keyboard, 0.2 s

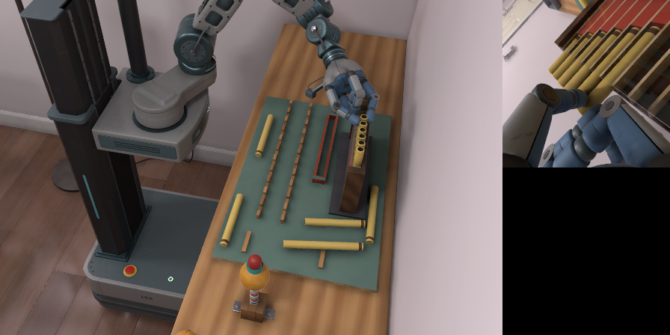R 268 832 938, 29 30 -91, 95 -1 30, 12, tips 0 -12 158, -23 0 94, 0 19 158, 17 0 122. Base. Camera 1877, 0 73 68, 100 -1 0

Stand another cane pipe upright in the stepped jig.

> f2 x12
